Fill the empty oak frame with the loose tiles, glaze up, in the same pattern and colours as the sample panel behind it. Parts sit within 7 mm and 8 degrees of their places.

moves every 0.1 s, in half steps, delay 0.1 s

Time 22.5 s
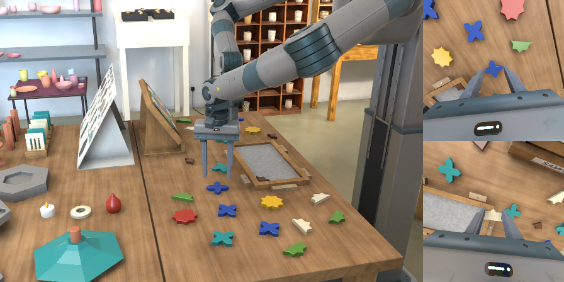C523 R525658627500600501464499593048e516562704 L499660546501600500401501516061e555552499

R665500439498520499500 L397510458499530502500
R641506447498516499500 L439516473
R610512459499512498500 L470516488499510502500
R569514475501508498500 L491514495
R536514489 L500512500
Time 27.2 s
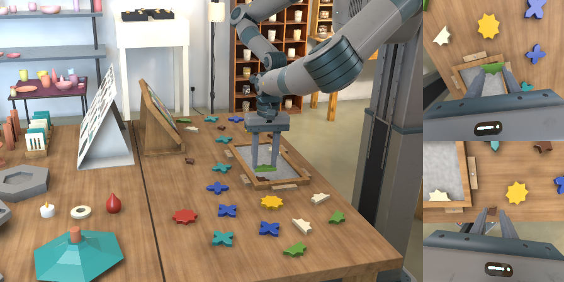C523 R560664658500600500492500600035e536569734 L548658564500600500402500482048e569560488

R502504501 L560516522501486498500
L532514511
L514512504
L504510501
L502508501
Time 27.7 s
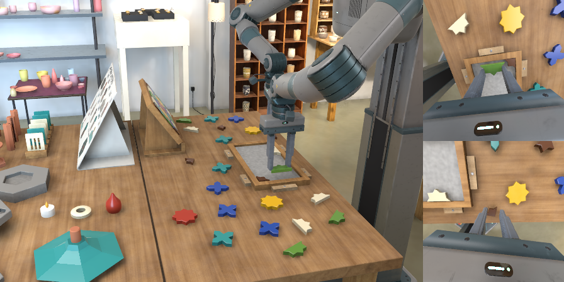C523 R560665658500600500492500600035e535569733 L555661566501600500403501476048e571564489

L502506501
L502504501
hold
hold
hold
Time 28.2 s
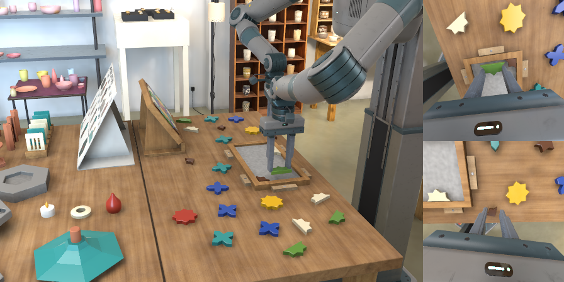C523 R560665658500600500492500600035e535569733 L555663566501600500403501476048e571565489

R501506498500504500500 L501504498499500502500
R501516496498506499500 L499510498
R501524496 L499518498
R503528497 L499522498
R502524499 L500522500
R502520501 L502520501
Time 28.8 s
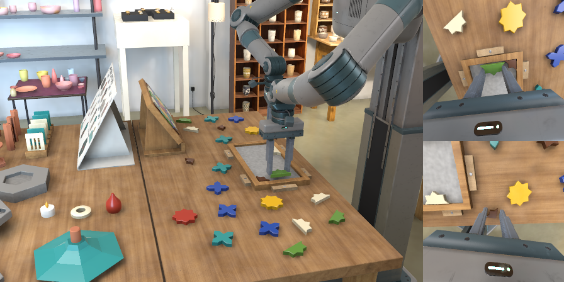C523 R560669657500600499495501600035e536571733 L555666566500600500403500476048e572567490

R502512501 L502518501
R502508501 L502516499
hold
hold
hold
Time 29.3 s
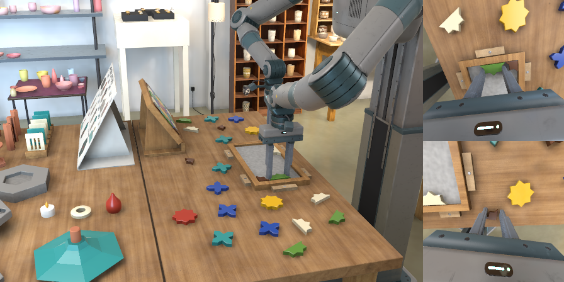C523 R560671657500600499495501600035e537571732 L555669566500600500403500476048e572568490

hold
R502498499500500500465 L502498501500500500510
L502498501500500500508
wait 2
R502494501 L502494499
R500474500 L501476496
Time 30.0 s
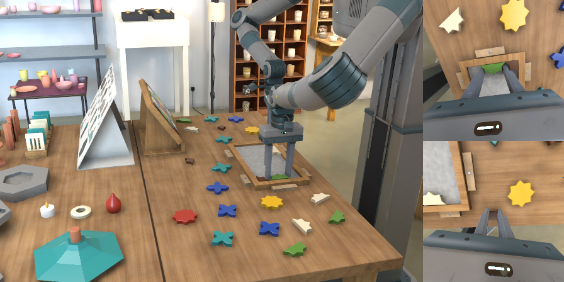C523 R560671657500600499495501600023e537571732 L555669566500600500403500476056e572568490

R499450496 L503456488499504502500
R493428471502494501500 L504448453499518502500
R485422438502488501500 L507452411500532500479
R474438396502480501500e428496398 L509468368500548500500
R465464366500474500500e422504365 L511484342501556498500
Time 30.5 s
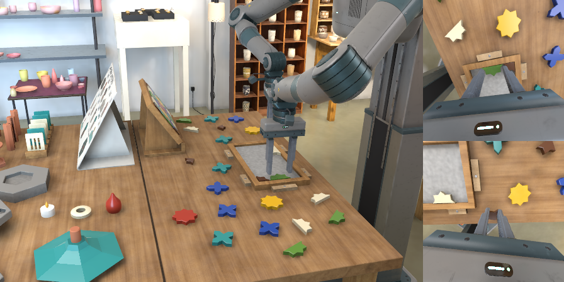C523 R558661652500600499491501600023e530569726 L555661558499600499401499487035e576559481

R466490371500474500500e434510366 L511494329500562500500
R473506393500478500500e455512391 L512498325500564500500e585410415
R483512433 L511496327500564500500e586416426
R492514467 L513496328500566500500e594428434
R499512489 L513496328500566500500e600442442
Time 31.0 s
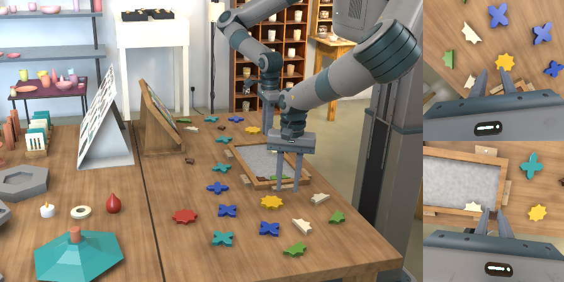C523 R552659631500600500477500597023e522571706 L557660524500600500404500529035e594542463

R500512500 L513498328500566500500e604460451
L511498329499564502500e595468461
R499506502 L508500337498562501500e578474471
R501504502 L506506361498552501500
L506510394498540499500
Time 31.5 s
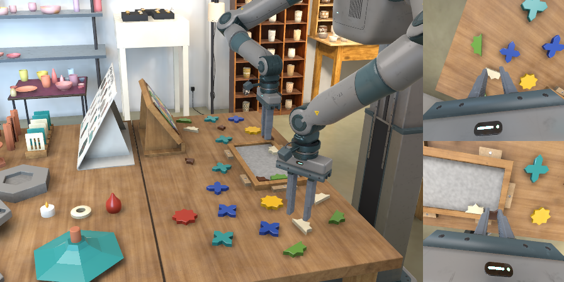C523 R552661630500600500477500597023e522572706 L559661490500600501425499566035e612535455

L504514437498524499500
L504514470
L503512490
L502510499500502500500
L501508502
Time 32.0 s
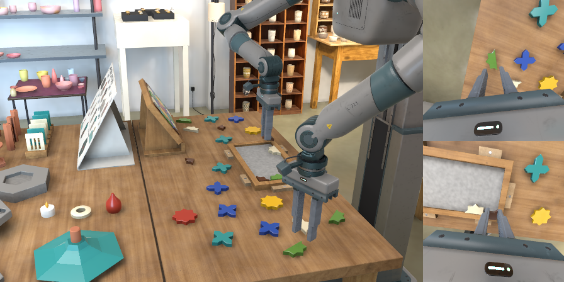C523 R552662630500600500477500597023e522572706 L559664479500600500435500576035e614535455

hold
L501502502
L501500502
hold
hold
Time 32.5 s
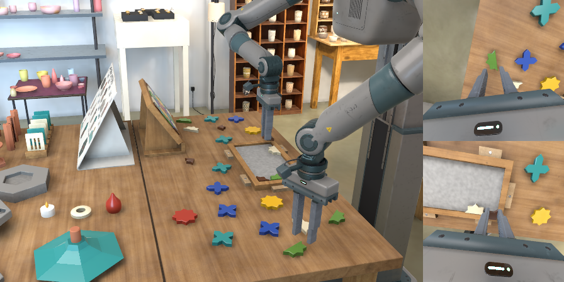C523 R552662630500600500477500597023e522572706 L559665479500600501435500576035e613535455

hold
hold
hold
R499500502 L501496504
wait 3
R501504504 L499506504
R501508504500498500500 L499516504498502501500
R503516505 L501524504
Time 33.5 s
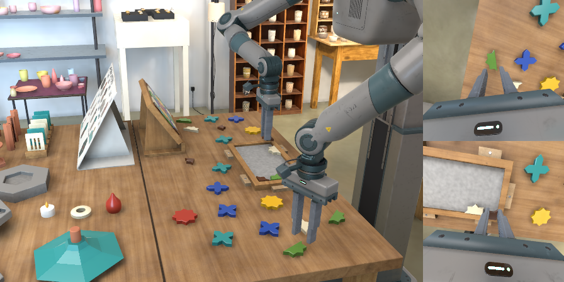C523 R552663630500600500477500597023e522572706 L559666480500600500436500577035e612536456

R503518505 L501526502
R503520503 L501524502
R501520502 L501518502
R501518502 L501512502
R499514502
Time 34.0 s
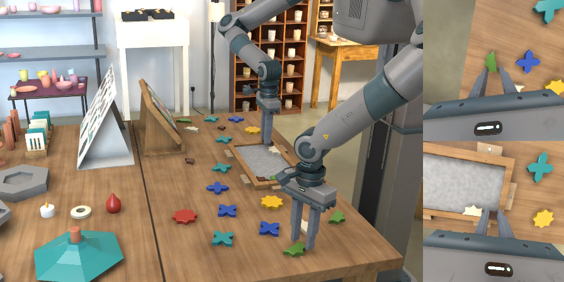C523 R552667630500600500476500597023e523574706 L559671480499600500436500577035e610539457

L502502501
hold
hold
L501498502
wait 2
R501498502500500500510 L501498502500500500465
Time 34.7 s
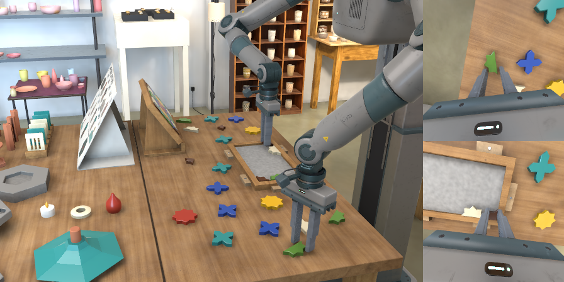C523 R552668630500600500476500597023e524574706 L559671480499600500436500577035e610539457

R501498502500500500508
hold
hold
R499488504500502500500 L501484502
R497464505500504500500 L501460502
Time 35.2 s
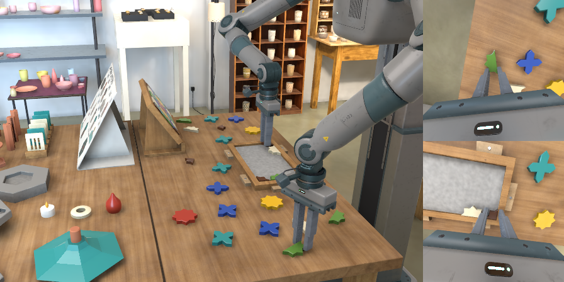C523 R552667630500600500476500597031e523574706 L559671480499600500436500577023e610539457

R477452525500520500500 L501436519500508500500
R444456555500542500500 L504420547500522500500
R408470587500568500530 L505428588500542500500
R384484610500584500500 L507448628498564499500e473502507
R370492621500594500500 L507472659499580498500
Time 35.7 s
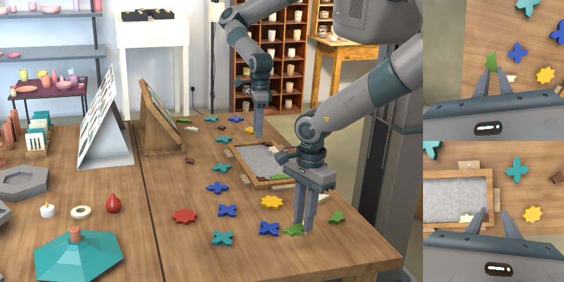C523 R540660641501600500506500600061e525566721 L560659490499600500452500587023e612534455

R365498625499598502500 L507488676501588498500
R363498625499598502500 L508496680501592498500
R363498625499598502500 L509498683502592501500
R365498625500600500500e530456564 L511500683502592501500
R365498625502600501500 L511500683502592501500
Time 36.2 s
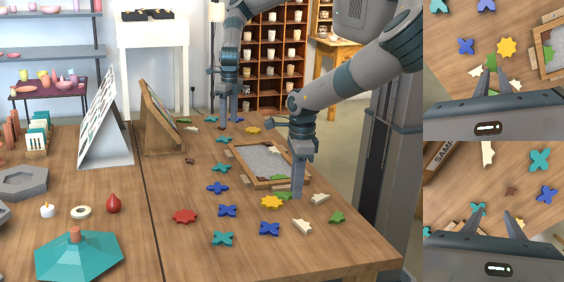C523 R513660665501600500568500574061e534557740 L561658525500600499512501599023e593542464

R363498625501600502500 L511498683500592500500
R363496625501598502500 L509498683500594500500
R366498623499598502500 L509498683500594500500
R368498622499596502500 L509498683501594498500
R384502608499586502500 L512498681501592498500
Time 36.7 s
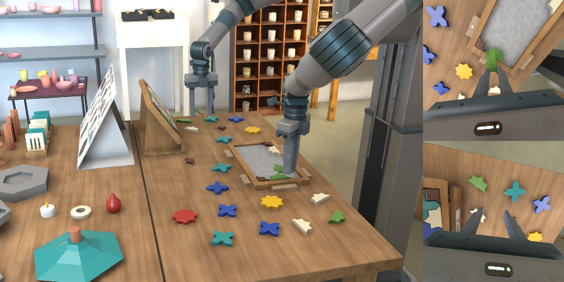C523 R485660690501600500599499514061e536553745 L562658562499600499569501572023e563550488

R406508587501570502500 L511500677500590500500
R437512558501548502500 L510504656502580501500
R467514531 L510510625502564501500
R487512511 L506514585502544501500
R498510501 L506514547
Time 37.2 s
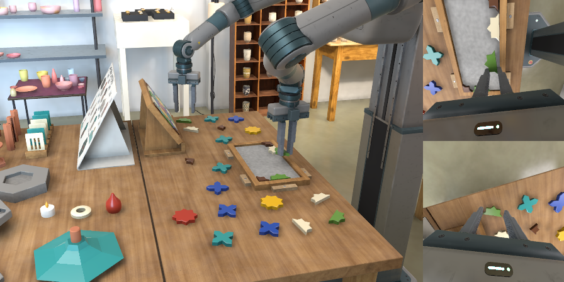C523 R472663702500600499598499481061e535554743 L563659591500600499596501528023e545553519

R501506498 L503514519
R502506499 L503512505500504500500
L502510501
L502508499
hold
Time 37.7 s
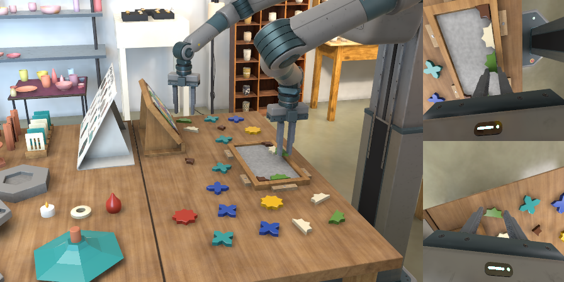C523 R472665702500600500598500481061e535555742 L563662594500600499597501523023e544555522

hold
R503498497 L502500499
hold
hold
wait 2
R503496497 L503498497
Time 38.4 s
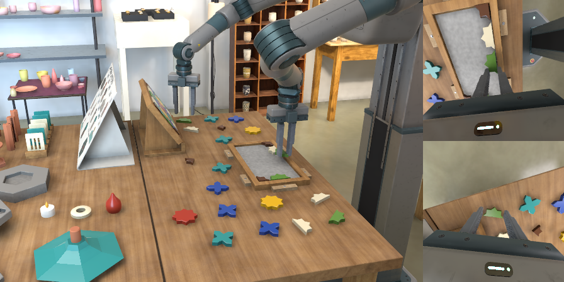C523 R472665702500600500598500481061e535555742 L563662594500600499597501524023e544555522

R503494495 L503500495
hold
R503496497
L502498499
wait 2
R504508499 L504502499502500499500
R505518497 L505508497
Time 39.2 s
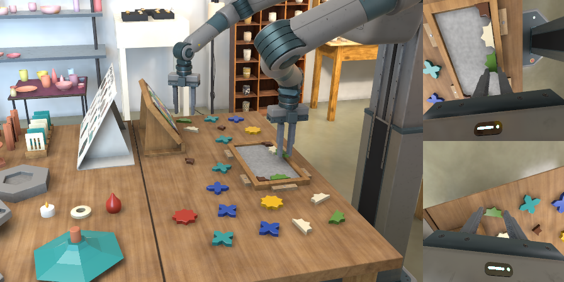C523 R472665702500600500598500481061e535556742 L564662593500600499597501524023e544555522

R505526497 L505514497
R505530497 L505518497
R504526499 L502518499
R502522501 L502516499
L502514501
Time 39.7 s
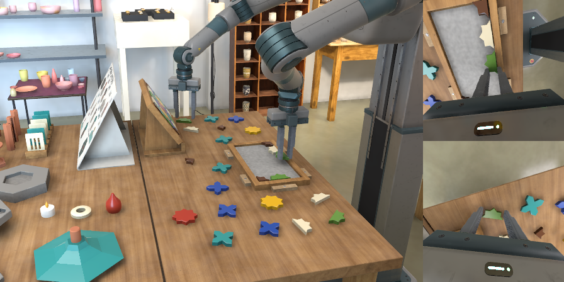C523 R473670702500600500598500481061e535559740 L564666593500600500597500523023e545557522

R502508499 L502512499
R502502499
hold
hold
hold
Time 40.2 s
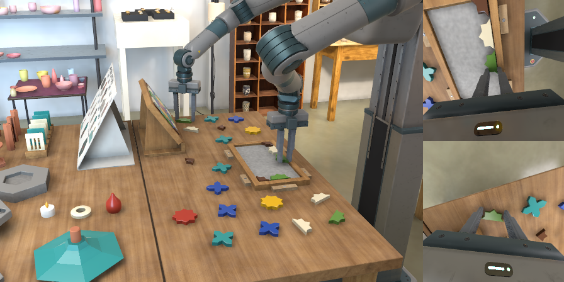C523 R472672702500600500598500481061e535559740 L564668593500600500597500523023e545558522

R502498499500500500460 L502498499500500500510
R502498499500500500460 L502498499500500500508
R502496499500500500460
R502496499
R502496499500500500460
R502496499500500500490
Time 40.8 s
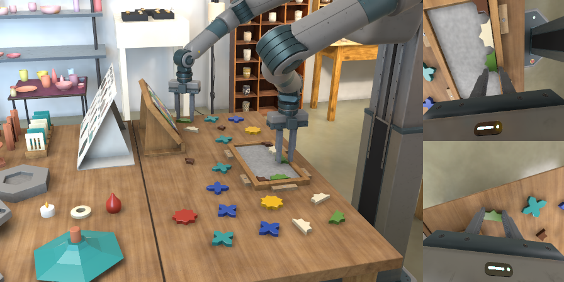C523 R472672702500600500598500481049e535559739 L564668593500600500597500523031e545558522

R502484499500500500490 L501488498
R502462499500500500490 L499466496500498500500
R510438486500504500500 L489454472500484500500
R522420463500512500500 L472456435500464500500
R544426429500522500500e495470511 L454468394500442500500
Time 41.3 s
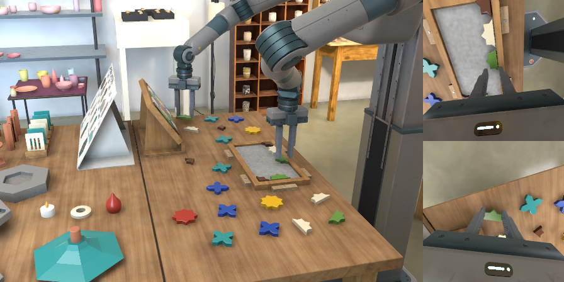C523 R473665700500600500598500479048e535556742 L562662590500600500595500530031e546554517

R564446393500532500500 L441482364500426500500
R579470366501538498500 L431492349500418500500
R589486352501542498500 L426498344500414500500
R593494347501546498500 L426500342500412500500
R593498347500546500500 L426498342499412502500
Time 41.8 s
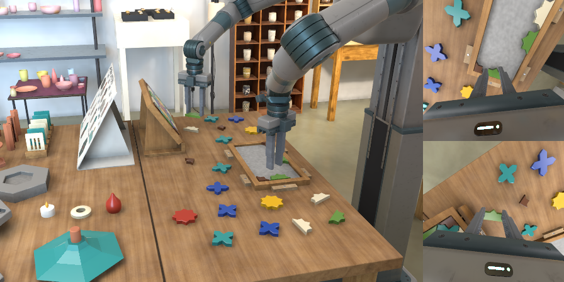C523 R488658675500600500590500455048e533557739 L549660561501600501566499575031e559546491

R593498345500548500500 L427498340499412502500
R593498345500546500500e470556418 L426498342499412502500
R593496345500548500500e471560407 L427500340498412499500
R591496344500546500500e474562398 L426500342498412499500
R593498345498548499500e480568387 L426500342498412499500
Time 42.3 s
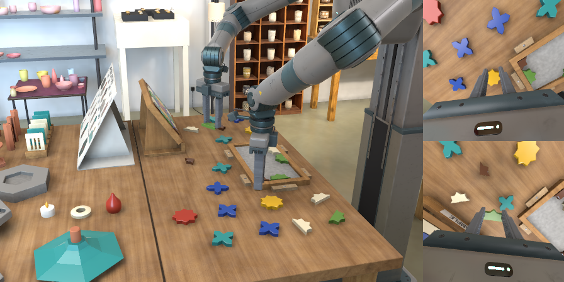C523 R506658645500600501571500429048e528568723 L534660530501600501510499599031e574542475

R593498345498546499500 L426498342499412502500
R593498345498546501500 L428498344499414502500
R593498345499546502500 L429498348499416502500
R593498347500546500500 L437502365498424501500
R590498350500546500500 L450510391498440501500
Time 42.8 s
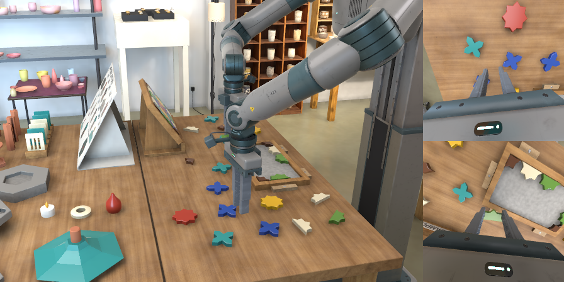C523 R524658613500600500545500411048e527583698 L519661499501600501453499588031e581542470

R581502366500542500500 L468514427498458501500
R566508391499534502500 L483514462
R547514426498524501500 L492512485
R527514462 L499510498
R512514485498506499500 L499508502
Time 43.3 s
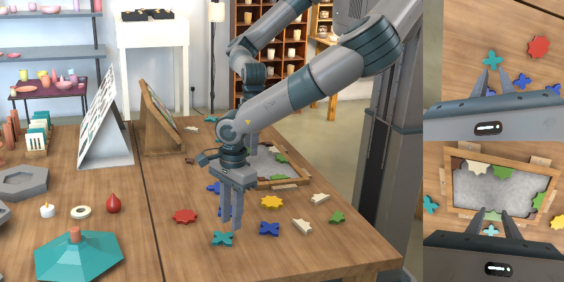C523 R536660593500600500524500403048e532592678 L515664490500600501438499578031e581545472

R503512497 L501506502
R502510501 L501504502
R501508502
hold
hold
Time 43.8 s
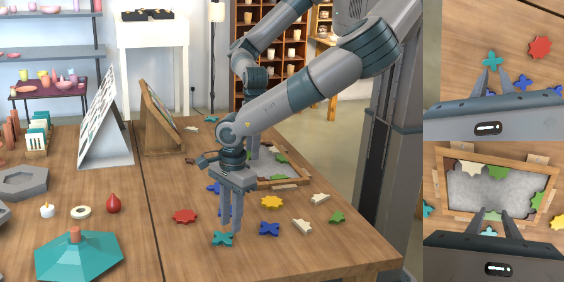C523 R536662592500600500524500403048e532593677 L514665490500600500438500578031e580546472

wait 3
L501496504
R501500504
L500496506
L501496504
hold
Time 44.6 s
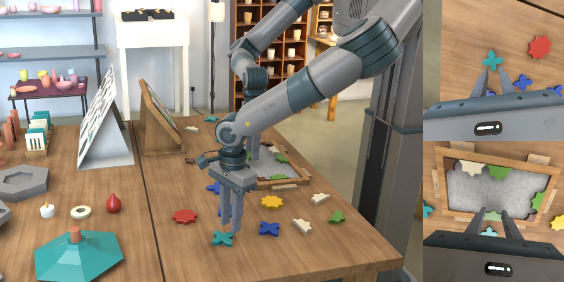C523 R536663592500600500524500403048e532593677 L514665490500600500438500578031e580546472

L501496502
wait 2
R503502503 L502506501
R505508503 L502516501
R505516503 L502526501
R505520503 L501528502
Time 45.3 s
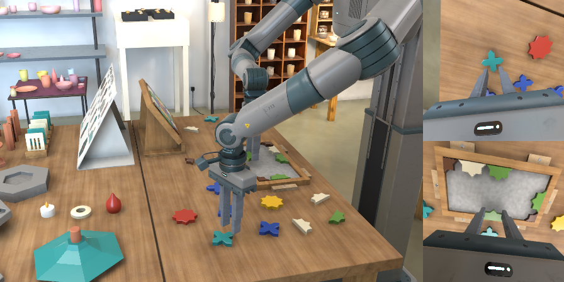C523 R536664593500600500524500403048e533593678 L514667490500600500438500578031e580547473

R503522503 L501524502e483516516
R501520502 L501520502e486512515
R501518502 L501512502498500499500e488510513
R502512501 L502506501e491510510
R502508501
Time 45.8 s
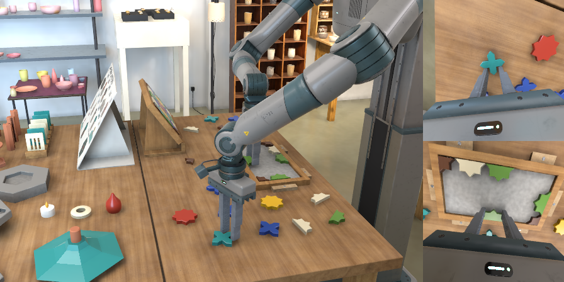C523 R537668593500600500524500403048e534594677 L514672490500600500438500578031e578549475

L501498502500500500500
L501498502
hold
hold
R501498504500500500510 L501496502500500500469
R501498502500500500508
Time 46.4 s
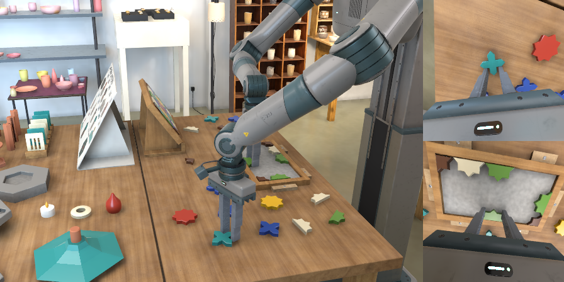C523 R537669593500600500524500403050e535595677 L514672490500600500438500578030e578550475

hold
hold
R499494502 L501494502
R499476504 L501472502
R495456511500498500500 L504448507500498500500
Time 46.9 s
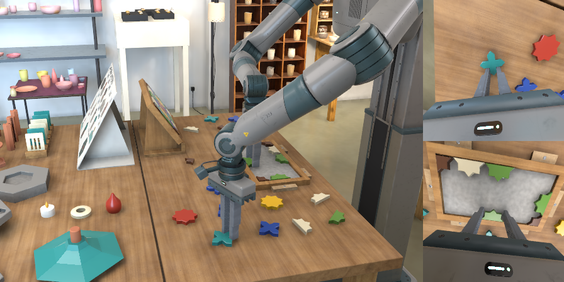C523 R537668593500600500524500403056e534594677 L514672490501600500438500578019e578549475

R477448541500488500500 L512424532500488500500
R455452577500476500504 L526420565500476500500
R431468612500466500500e458440603 L539436610500458500500e499464489
R417482633500460500500 L553460643500446500500
R410492644500456500500 L559482665501436498500
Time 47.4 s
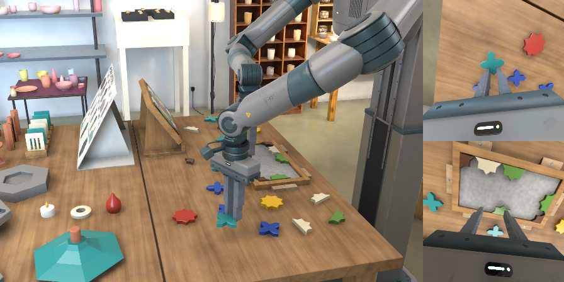C523 R529660604500600500536500407060e528586692 L518659500500600500427500568019e580541471

R409496647500454500500 L563492674501432498500
R407496647500454500500 L565496677501430498500
R407498647500454500500 L566496677500430500500
R407498647500454500500 L566498677500430500500e452552557
R407498647500452500500 L566496677500430500500
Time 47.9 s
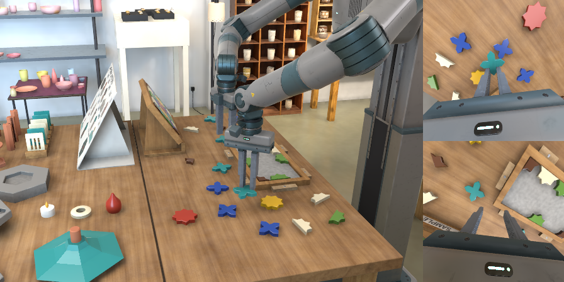C523 R510660633500600500563500422060e527572716 L530658535500600500404500529019e574549478

R406498649500452500500 L565498675500430500500
R407496647500452500500e512436578 L563500668500432500500
R409498645500454500500e513442568 L553506643500442500500
R412498636499456502500 L541512608502456501500
R428504615501464502500 L526514567502472501500
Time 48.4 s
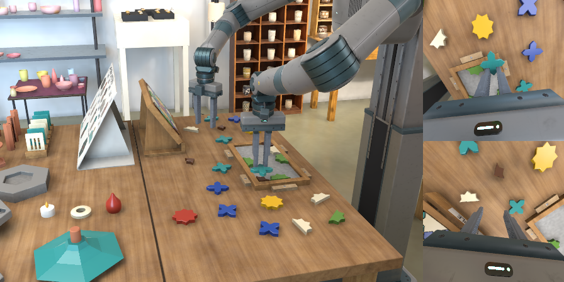C523 R492660662501600500585499447060e530560733 L542658567500600499401500485019e565562493

R444510586501472502500 L514514533
R468514551502482501500 L507512512
R485514527 L504512501
R495512509 L502510499
R501510502
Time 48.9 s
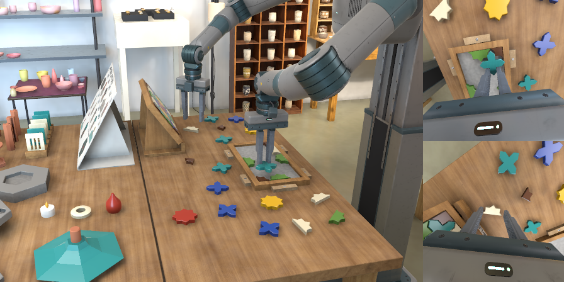C523 R482663676501600500592500461060e531558736 L544661573500600500403501476019e565566496

R502508501 L502502499
hold
R502502499
hold
hold
